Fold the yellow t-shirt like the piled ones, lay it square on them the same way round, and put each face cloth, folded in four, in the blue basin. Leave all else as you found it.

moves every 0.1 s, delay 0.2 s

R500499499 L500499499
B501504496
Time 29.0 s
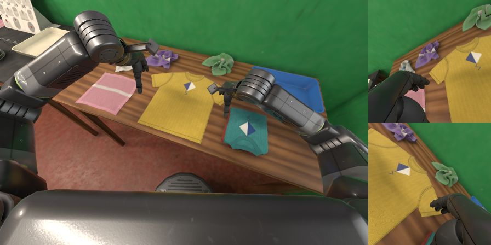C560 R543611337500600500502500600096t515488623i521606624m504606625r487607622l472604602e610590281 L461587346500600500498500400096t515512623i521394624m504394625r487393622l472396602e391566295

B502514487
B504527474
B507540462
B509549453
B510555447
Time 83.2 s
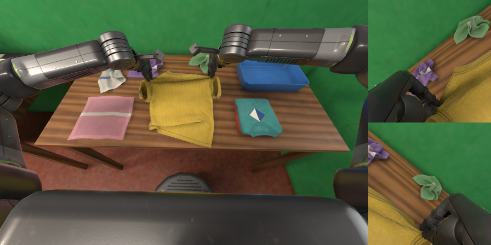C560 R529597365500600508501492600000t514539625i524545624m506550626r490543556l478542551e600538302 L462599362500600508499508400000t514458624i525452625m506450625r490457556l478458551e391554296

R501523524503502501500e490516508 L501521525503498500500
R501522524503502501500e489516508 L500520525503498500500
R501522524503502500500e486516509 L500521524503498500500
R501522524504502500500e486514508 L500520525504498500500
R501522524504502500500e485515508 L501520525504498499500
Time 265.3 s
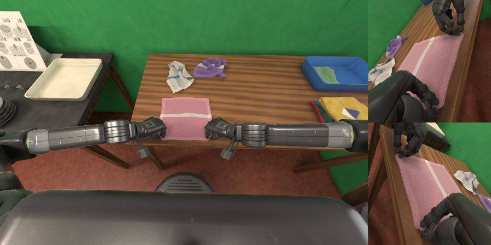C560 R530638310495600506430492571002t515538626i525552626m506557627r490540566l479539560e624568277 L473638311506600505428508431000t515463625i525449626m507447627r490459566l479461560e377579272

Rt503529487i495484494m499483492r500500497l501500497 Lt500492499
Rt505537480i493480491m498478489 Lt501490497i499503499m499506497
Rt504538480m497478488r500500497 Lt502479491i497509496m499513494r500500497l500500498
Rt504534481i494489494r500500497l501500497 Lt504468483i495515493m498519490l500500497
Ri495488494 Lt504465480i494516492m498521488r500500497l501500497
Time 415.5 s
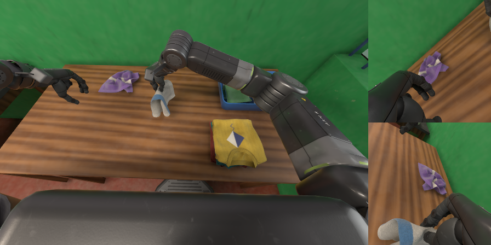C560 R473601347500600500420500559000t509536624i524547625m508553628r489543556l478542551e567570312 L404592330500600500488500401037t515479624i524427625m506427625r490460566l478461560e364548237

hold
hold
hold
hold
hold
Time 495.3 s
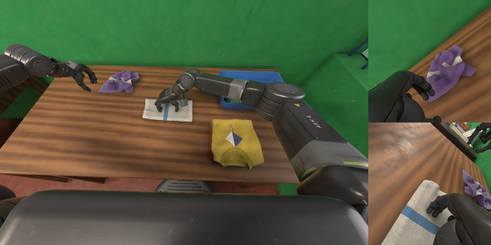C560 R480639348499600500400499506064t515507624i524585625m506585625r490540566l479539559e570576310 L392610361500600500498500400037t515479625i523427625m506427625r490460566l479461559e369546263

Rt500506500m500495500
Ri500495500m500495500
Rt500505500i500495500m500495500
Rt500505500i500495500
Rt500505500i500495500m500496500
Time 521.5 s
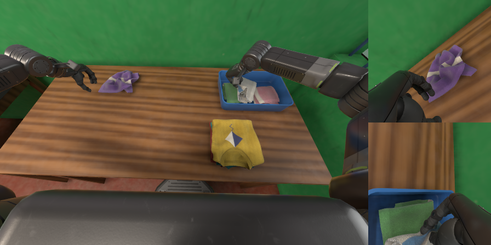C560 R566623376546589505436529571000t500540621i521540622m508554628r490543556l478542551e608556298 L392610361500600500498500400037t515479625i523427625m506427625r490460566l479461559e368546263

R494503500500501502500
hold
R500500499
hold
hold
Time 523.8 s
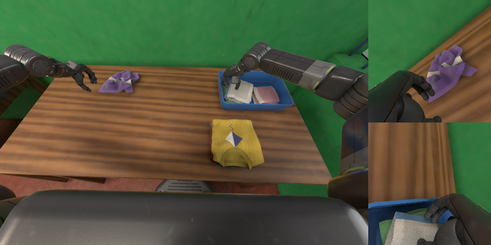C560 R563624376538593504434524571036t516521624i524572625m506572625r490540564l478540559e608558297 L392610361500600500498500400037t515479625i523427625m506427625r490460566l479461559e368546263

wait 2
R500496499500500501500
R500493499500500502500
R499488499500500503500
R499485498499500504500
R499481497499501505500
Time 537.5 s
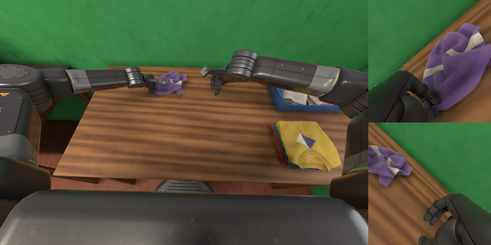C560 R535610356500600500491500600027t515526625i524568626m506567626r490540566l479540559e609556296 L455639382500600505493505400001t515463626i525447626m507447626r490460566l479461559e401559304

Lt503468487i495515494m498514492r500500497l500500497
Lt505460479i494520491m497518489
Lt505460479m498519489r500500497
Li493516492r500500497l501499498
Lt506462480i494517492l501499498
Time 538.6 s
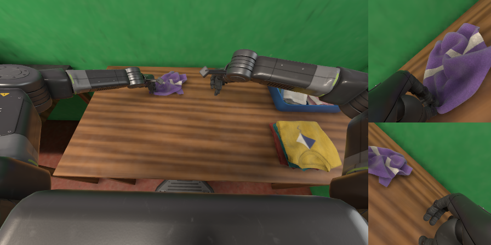C560 R535610356500600500491500600027t515526625i524568626m506567626r490540566l479540559e609556296 L455639382500600506493506400000t513460625i524451625m506448626r490460559l479460553e401558304

L496485496497500500500r500499499
L494480494496500500500l500499499
L491480491r499499499
L488483488498502500500r499499499
L485487484499503500500r499498499
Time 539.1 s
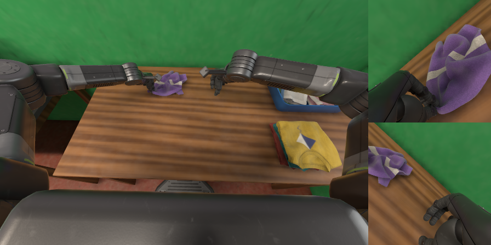C560 R535610355500600500491500600027t515526625i524568626m506567626r490540566l479540559e609556296 L453634379500600501493501400000t513461625i525451625m506448626r490459557l478458551e399553302

L482488482500503500500
L479491480500503500500r500499500e478491482
L478492478500504500500
L479494477500504500500
L480495477500503500500
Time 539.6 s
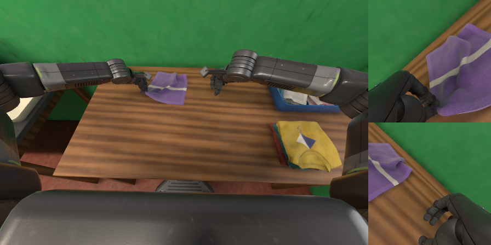C560 R535610355500600500491500600027t515526625i524568626m506567626r490540566l479540559e609556296 L446628373500600500489500401000t513461625i525451625m506448626r490457556l478458551e390550296

L481497477500503500500
L483498478500504500500
L484500478500504500500
L485501477499504500500
L485502476499503500500
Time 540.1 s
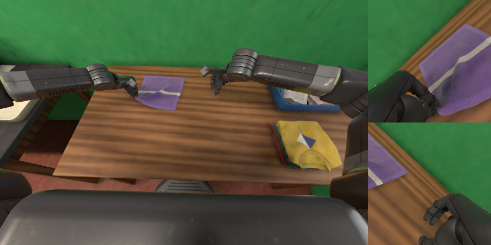C560 R535610355500600500491500600027t515526625i524568626m506567626r490540566l479540559e609556296 L435626360500600501482501402000t513460625i525451625m506448626r490457556l478458551e378549282

L485502476500503500500e487498478
L486503477500503500500
L488503478500503500500
L491504482499503500500
L494503487
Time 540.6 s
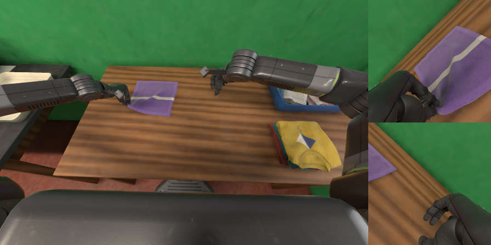C560 R535610356500600500491500600027t515526625i524568626m506567626r490540566l479540559e609556296 L428629350500600500476500403000t513460625i525451625m506448626r490457556l478458551e372549271

L497501493
hold
L501499499
hold
L501499499
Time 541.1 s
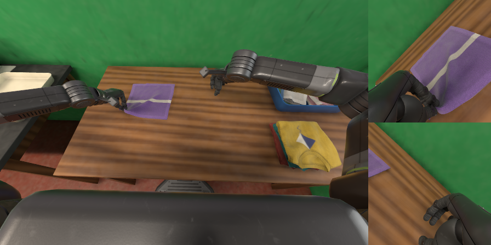C560 R535610356500600500491500600027t515526625i524568626m506567626r490540566l479540559e609556296 L425630345500600499474500403000t513460625i525451625m506448626r490457556l478458551e370550268

hold
R497499498 L501499499501501501500
R492500497
R484501495 L500498499500502500500
R477502494 L500498499500503500500
R471503493 L500498499500504500500
R468505492 L500499498500505500500
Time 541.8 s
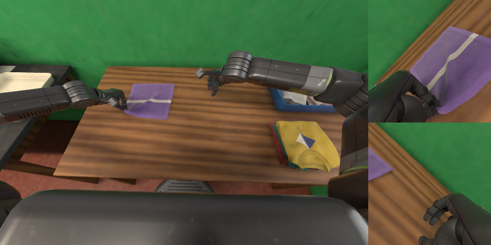C560 R530611355500600500491500600027t515526625i524568626m506567626r490540566l479540559e605557299 L425630345500600500472500404000t513460625i525451625m506448626r490457556l478458551e370550268

R466506491 L500499498500505500500
R466507490e472503516 L501499499500504500500
R467507490 L501498499500504500500
R467507490 L501498499501505500500
R468509490 L500498498501505500500
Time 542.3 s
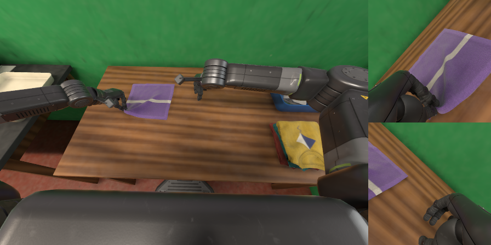C560 R513614350500600500491500600027t515526625i524568626m506567626r490540566l479540559e593560307 L425630345500600500464500407000t513460625i525451625m506448626r490457556l478458551e370549268

R468510489 L500499498500505500500
R469509490 L500499499500504500500
R468510490501501500500 L501499499500505500500
R469511489502501500500e469508507 L501499498500505500500
R469512489502501501500e469508505 L501499498500505500500
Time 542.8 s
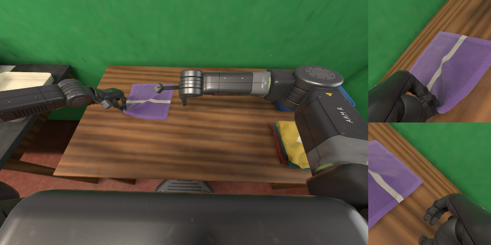C560 R497619346501600500492500600027t515526625i524568626m506567626r490540566l479540559e578565311 L425630345500600500457500410000t513460625i525451625m506448626r490457556l478458551e370549267

R470514488502501501500e469510503 L501499499500505500500e499503498
R471515488502501500500e468512502 L501498499500505500500
R472516488502501500500e469513500 L500500498500505500500
R474515489502501500500e471512499 L500499498500505500500
R479512491502501501500 L501499499500504500500
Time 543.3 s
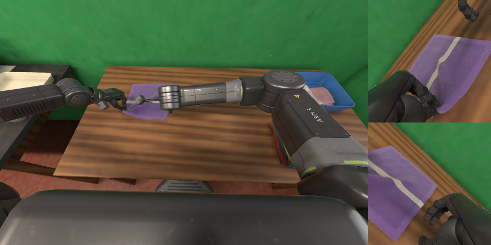C560 R482627340500600503494497600027t515526625i524568626m506567626r490540566l479540559e563570313 L425630344500600500449500414000t513460625i525451625m506448626r490457556l478458551e370549267

R485509493
R491505495 L501499499500502501500
R497501498501501500500
hold
R501499499500500500500
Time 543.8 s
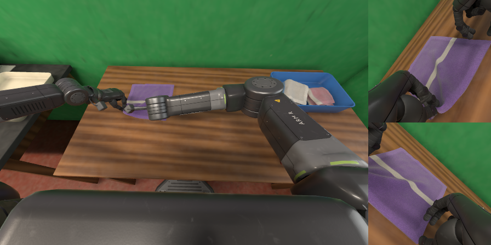C560 R475631338500600505495495600027t515526625i524568626m506567626r490540566l479540559e555573312 L425630344500600500445500416000t513460625i525451625m506448626r490457556l478458551e370549267

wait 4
L502498499
R502499500
hold
hold
hold
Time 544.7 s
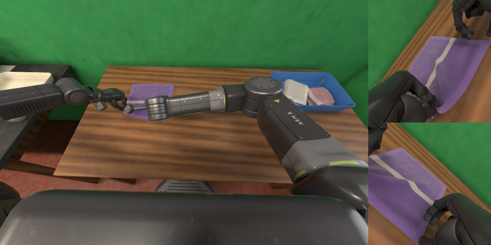C560 R475631338500600505495495600027t515526625i524568626m506567626r490540566l479540559e556573312 L425630344500600500445500416000t513460625i525451625m506448626r490457556l478458551e370549267

R500500498
R500503498
R499506498500501500500
R498509497
R498510497500502500500
R498510497
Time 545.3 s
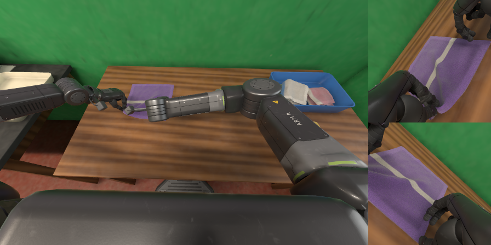C560 R474634338500600505496495600027t515526625i524568626m506567626r490540566l479540559e554575311 L425630344500600500445500416000t513460625i525451625m506448626r490457556l478458551e370549267

R498510497
R498510497501501500500
R499508497
R500504498500501500500
hold
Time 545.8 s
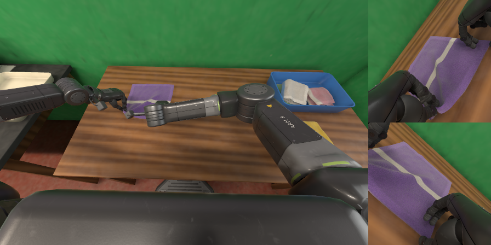C560 R473639337500600506498494600027t515526625i524568626m506567626r490540566l479540559e552579310 L426630344500600500445500416000t513460625i525451625m506448626r490457556l478458551e370549267

R501501499
L501499499
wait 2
Rt500506500i500494500m500495500
hold
Rt500506500i500494500m500495500
Rt500506500i500493500m500495500
R501501498t500505500i500493500m500495500
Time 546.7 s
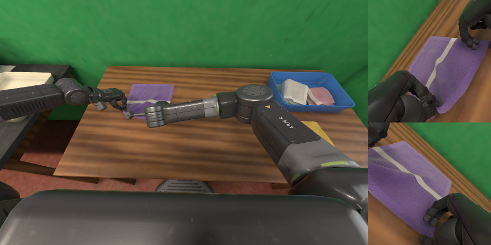C560 R473639337500600505498495600018t515530625i524564626m506564625r490540566l479540559e552579310 L426630344500600500445500416000t513460625i525451625m506448626r490457556l478458551e370549267

Rt500505500i500493500m500495500
Rt500505500i500492499m500495500
Rt500506500i500492499m500495500
Rt500506500i500492499m500495500
Rt500508499m500494499
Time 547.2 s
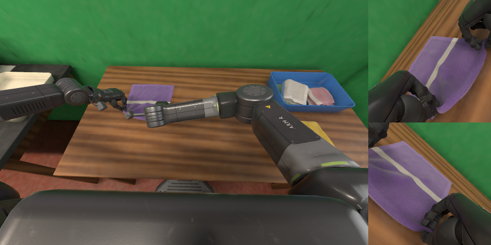C560 R473639337500600506498494600005t515536625i524555626m507557626r490540566l479540559e552579310 L425630344500600500445500416000t513460625i525451625m506448626r490457556l478458551e370549267

Rt500504498i499499499m500493499
Rt500506498i499497499m499497499
Rt501520493i497490496m499492496r500500498l500500499
Rt503533486i495483493m498487492r500500497l500500498
Rt505541480i493479491m498483490l501500497
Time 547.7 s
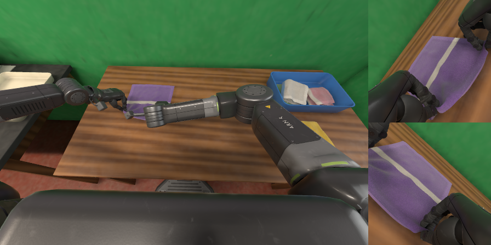C560 R473639337500600506498494600003t515536626i525553626m507553626r490540566l479540559e552579310 L425630344500600500445500416000t513460625i525451625m506448626r490457556l478458551e370549267

Rr500500497
Rr500500497l501501498
Rt505541479r500500497l500500498
Rr500500497l500500498
Rr500500497l500500498
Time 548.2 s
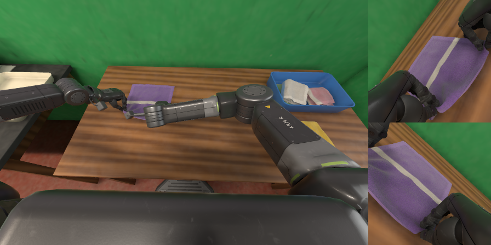C560 R473639337500600505498495600000t515537626i525551626m507553626r490540561l479540555e552579310 L425630344500600500445500416000t513460625i525451625m506448626r490457556l478458551e370549267

Rl500501498
R501501498r500501497l500501498
R502496499m498482490l500501498e500495502 L500496498500498500500
R503490500499499500500e502491503 L500493497500497500500
R504482502498499500500r499501499l500501499e505488504 L499489496501495500500
R505474503497498500500e507486505 L500486495500493500500
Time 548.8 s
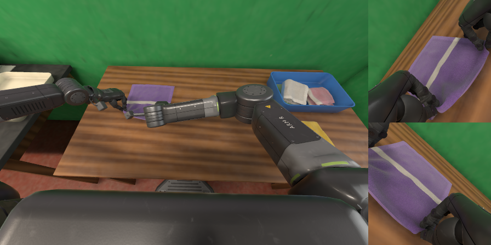C560 R473639336500600505498495600000t515536626i525551626m507553626r490541557l478541552e552578310 L425630344500600500446500416000t513460625i525451625m506448626r490457556l478458551e370549267

R507469504497498500500r499502499e509483506 L500482495500492500500
R508466504497498500500e510481506 L501479495500491500500
R510465503498498500500e511481505 L502475497500491500500
R510465502e511482504 L504473497500492500500
R511465501500499500500e510482503 L506470498500493500500
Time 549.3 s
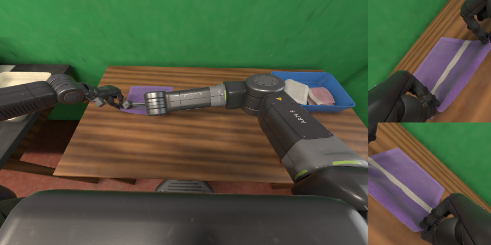C560 R476625338500600500495500600000t515536626i525550626m505553626r490543556l478542551e557569313 L425622342500600500458500409000t513460625i524451625m506448626r490457556l478458551e368548262

R511465501500499500500e510481503 L508469498500493501500
R512466501 L510468498500493501500
R513466501500499500500 L512467498500493500500
R514467500500498500500 L513467498500493500500
R515467500 L513468498500493500500
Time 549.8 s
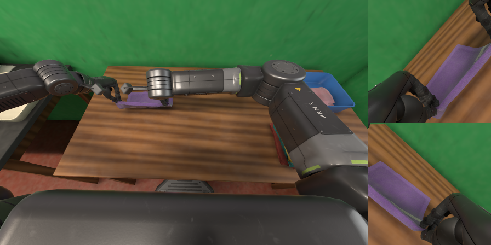C560 R480608339500600500493500600000t515536626i525550626m505553626r490543556l478542551e563560315 L428607342500600500470500405000t513460625i525451625m506448626r490457556l478458551e368545261

R516467499 L514468498500494500500
R517469499e513481499 L514470498499495500500e506486509
R518469499 L516470498500496501500
R519469499 L517470498500497501500
R521471498 L519471497500497500500
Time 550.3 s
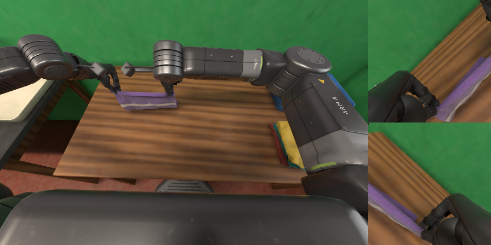C560 R487593340500600500492500600000t515536626i525550626m505553626r490543556l478542551e570552314 L435592341500600500480500402000t513460625i525451625m506448626r490457556l478458551e370539266

R522471498 L520471497500497500500
R522473498 L521473497500496500500
R520476499 L519476498
R516482499 L516482498499498500500
R512487499 L511486499500498500500
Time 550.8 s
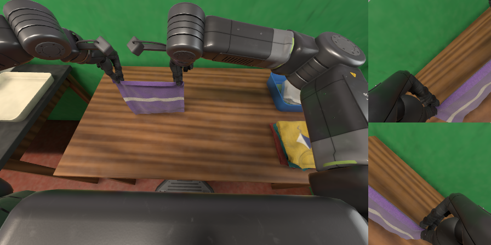C560 R497579339500600500492500600000t515536626i525550626m505553626r490543556l478542551e578546313 L444579340500600500486500401000t513460625i525451625m506448626r490457556l478458551e375533272

R507492499 L506492499
hold
L501499499
hold
hold
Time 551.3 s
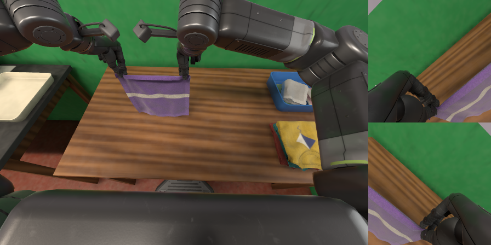C560 R500574339500600500492500600000t515536626i525550626m505553626r490543556l478542551e580544312 L448574340500600500488500401000t513460625i525451625m506448626r490457556l478458551e376530275

hold
hold
hold
hold
hold
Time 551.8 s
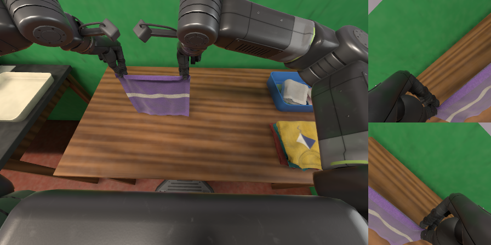C560 R501574339500600500492500600000t515536626i525550626m505553626r490543556l478542551e580544312 L448574340500600500488500401000t513460625i525451625m506448626r490457556l478458551e376530275

hold
hold
hold
hold
R502506499 L500505499e500499499
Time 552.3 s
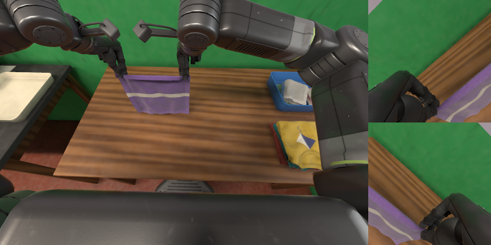C560 R501574339500600500492500600000t515536626i525550626m505553626r490543556l478542551e580544312 L448574340500600500488500401000t513460625i525451625m506448626r490457556l478458551e376530275

R502512499 L501512499
R501520499 L501520499
R501524500 L500524500
R501525500e501512500 L500525500
R501523502e501510500 L500523502
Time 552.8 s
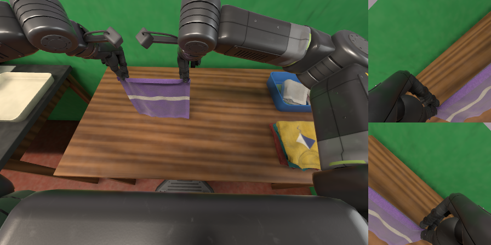C560 R501580339500600500492500600000t515536626i525550626m505553626r490543556l478542551e581548312 L448580340500600500488500401000t513460625i525452625m506448626r490457556l478458551e376532275

R502520511e503509499 L501520511
R502516522500500500500 L501516522
R502515528 L501515528
R502517527 L501517527
R502519525 L500519525
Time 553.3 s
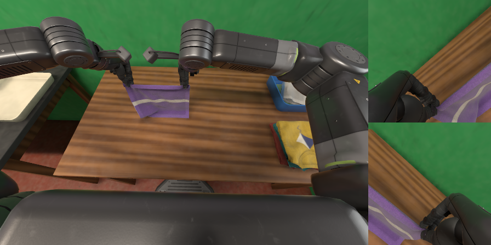C560 R501590345500600500492500600000t515536626i525550626m505553626r490543556l478542551e581552312 L448590346500600500488500401000t513460625i525452625m506448626r490457556l478458551e378535280

R502520523 L500520523e510504514
R502521521 L500521521
R502523521 L501522521
R502522521e495509500 L500522521
R502524520e495509500 L500524520
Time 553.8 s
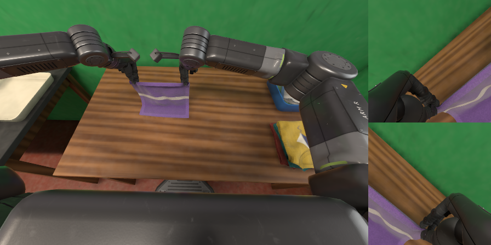C560 R501599357500600500492500600000t515536626i525550626m505553626r490543556l478542551e580557312 L448598358500600500488500401000t513460625i525452625m506448626r490457556l478458551e383537287

R501524520 L500525519
R501526517501500500500 L500526517
R501525507504500500500 L500524507504500501500
R502524494508500500500 L499524494507500501500
R501523481510500500500 L499523481510500500500
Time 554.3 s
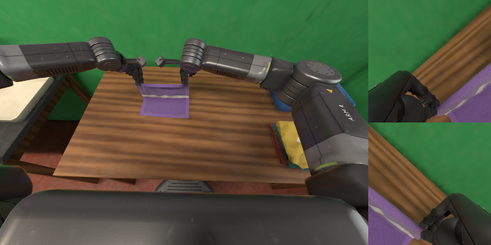C560 R501611367500600500492500600000t515536626i525550626m505553626r490543556l478542551e577563311 L448611367500600500488500401000t513460625i525452625m506448626r490457556l478458551e387542292

R501521473511500500500 L499522473511500500500
R500521472511500499500e507515494 L499521471511501500500
R501520473510500499500 L499520472510501500500
R500517476508500500500 L499518475508500500500
R501515477507500500500 L499516477507500500500
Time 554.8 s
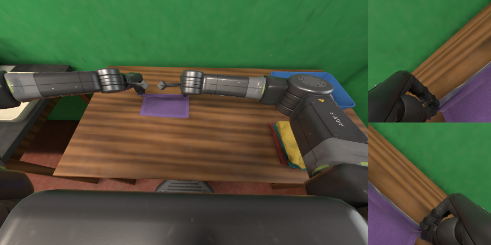C560 R501621359501599515492485598000t515537626i525550626m505553626r490543556l478542551e581570309 L448620360500599515488515402000t513460625i525452625m506448626r490457556l478458551e382550287

R501511481506500500500 L499512481506500500500
R501507486504500500500 L500509485505500500500e496507494
R501504492502500500500 Le498503497
R501501497 L500502496
hold
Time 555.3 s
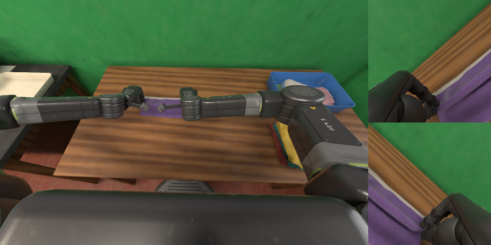C560 R501628349500596527492473596000t515537626i525550626m505553626r490543556l478542551e582577307 L448627350500596527488527405000t513460625i525452625m506448626r490457556l478458551e379557282

hold
hold
R501501497 L500501498
R502503495501500500500 L500503497
R502506492 L501506495501500500500
